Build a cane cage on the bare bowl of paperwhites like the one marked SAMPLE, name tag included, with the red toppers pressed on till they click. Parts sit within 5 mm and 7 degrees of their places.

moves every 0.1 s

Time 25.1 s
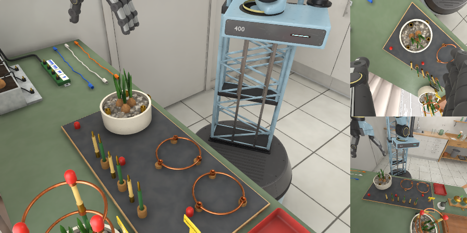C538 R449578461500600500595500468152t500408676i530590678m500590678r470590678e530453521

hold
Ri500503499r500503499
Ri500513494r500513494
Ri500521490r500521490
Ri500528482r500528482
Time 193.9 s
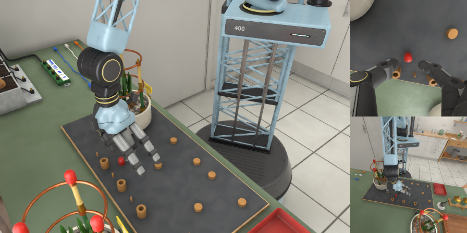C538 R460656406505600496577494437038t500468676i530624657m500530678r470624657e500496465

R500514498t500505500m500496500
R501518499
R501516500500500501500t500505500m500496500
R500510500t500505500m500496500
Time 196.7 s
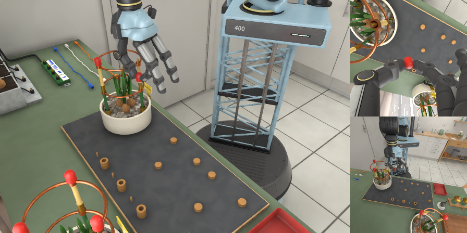C538 R477601430504600496585495448011t500482675i530597675m500516678r470595676e529457497

R500471533501497499500
R497477533
R494483533501498499500
R493487530
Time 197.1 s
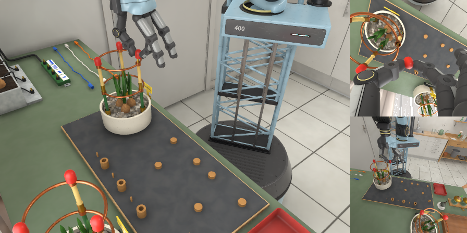C538 R475592444504600497587495451011t500482675i530596676m500516678r470594676e537451506

R495496525
R497504520500499500500
R498511511
R499513504
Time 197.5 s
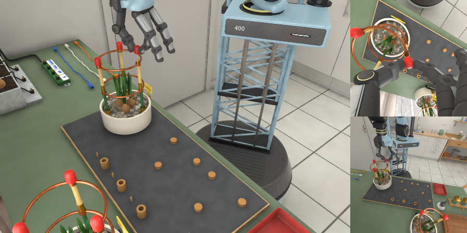C538 R474594451504600497587494452011t500482675i530596676m500516678r470594676e539451510

R500509500
Rt500539477i500499500m500441453
hold
hold
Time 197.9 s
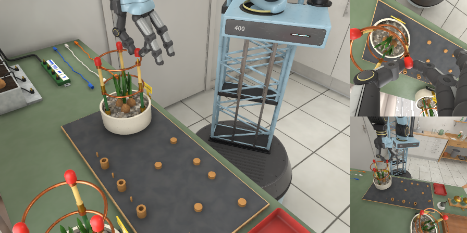C538 R474596451504600497587495452011t500482675i530595676m500516678r470594676e537451509

R499500501499500501500
R497501503498500501500
R498503503498500501500
R499505501
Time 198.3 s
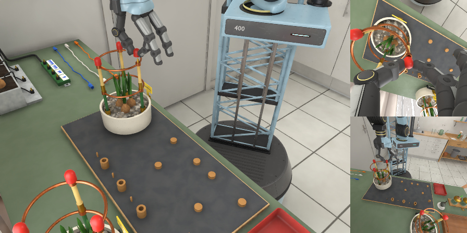C538 R473597451503600495587495452011t500482675i530595676m500516678r470594676e537451510

R500507499
R501508499
R501510501
R501512502
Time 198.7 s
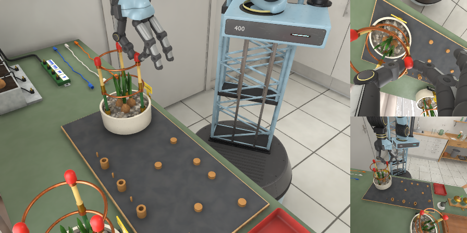C538 R473601452503600495587495452011t500482675i530595676m500516678r470594676e535452509

R501512501
R500511500
R500510500
Rt500539476i500499500m500442455
R500506501
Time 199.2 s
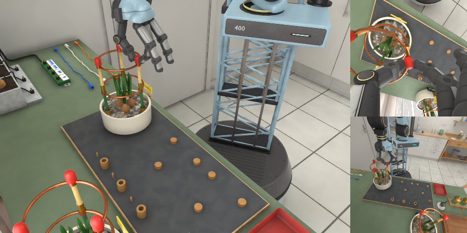C538 R473602451503600494587495452011t500482674i530594676m500517678r470594676e534452508

R501502501
hold
R500502500
hold
hold
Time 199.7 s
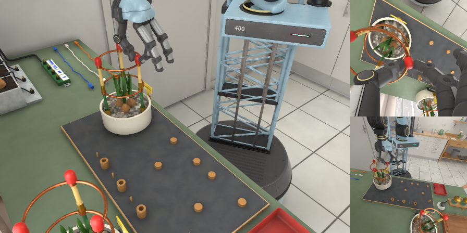C538 R473602452503600495587495452011t500482674i530594676m500517678r470594676e534452509

R500499500
R500496500
R500496500
R500497500
